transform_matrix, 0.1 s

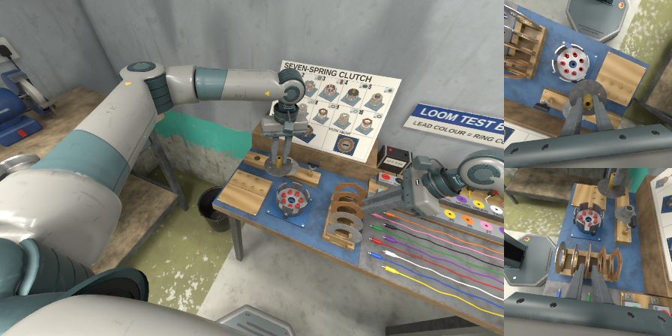R 549 -187 117, 4 50 -87, 100 -9 0, 18. L 620 109 147, 0 0 -100, -44 90 0, 24. Base. Camera 131 27 632, 63 24 -74, 35 -94 0
right matrix: 0.074 0.996 0.042 0.549 0.862 -0.085 0.499 -0.187 0.501 0.000 -0.866 0.117; gripper: 0.018
left matrix: -0.897 -0.443 0.002 0.620 -0.443 0.897 0.002 0.109 -0.003 0.001 -1.000 0.147; gripper: 0.024
base: 0.000 0.000 0.000

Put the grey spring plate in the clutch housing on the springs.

left matrix: -0.897 -0.443 -0.002 0.573 -0.443 0.897 0.000 0.057 0.002 0.001 -1.000 0.145; gripper: 0.015
